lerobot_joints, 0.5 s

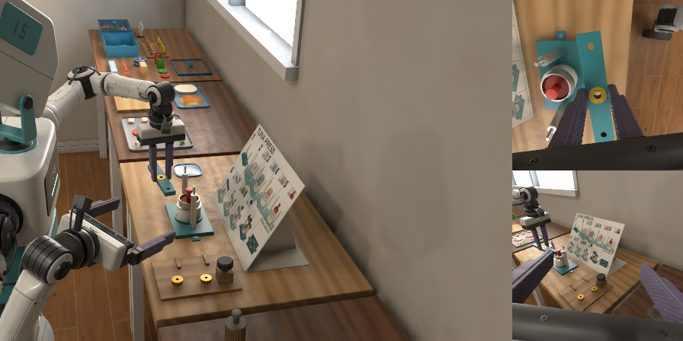R joints -1 55 53 133 -59 77 -2, 347 -249 1255, 56 80 -23, 77 -60 -21, 128. L joints 110 69 -97 114 -80 99 -28, 396 334 1045, 0 4 -100, -96 -29 -1, 32. Torso joints 396. Base. Camera 368 -1322 1926, 16 87 -46, 99 -15 6
{"right_j1.pos": -0.8, "right_j2.pos": 55.0, "right_j3.pos": 53.2, "right_j4.pos": 133.3, "right_j5.pos": -58.9, "right_j6.pos": 76.6, "right_j7.pos": -1.9, "right_grip.pos": 100, "left_j1.pos": 109.7, "left_j2.pos": 68.7, "left_j3.pos": -97.2, "left_j4.pos": 114.0, "left_j5.pos": -80.4, "left_j6.pos": 98.8, "left_j7.pos": -28.0, "left_grip.pos": 25, "t1.pos": 395.6, "forward.pos": 0.0, "left.pos": 0.0, "turn_left.pos": 0.0}

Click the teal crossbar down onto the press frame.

{"right_j1.pos": -0.8, "right_j2.pos": 55.0, "right_j3.pos": 53.2, "right_j4.pos": 133.3, "right_j5.pos": -58.9, "right_j6.pos": 76.6, "right_j7.pos": -1.8, "right_grip.pos": 100, "left_j1.pos": 110.5, "left_j2.pos": 73.6, "left_j3.pos": -95.5, "left_j4.pos": 112.4, "left_j5.pos": -78.8, "left_j6.pos": 100.8, "left_j7.pos": -41.9, "left_grip.pos": 0, "t1.pos": 395.6, "forward.pos": 0.0, "left.pos": 0.0, "turn_left.pos": 0.0}
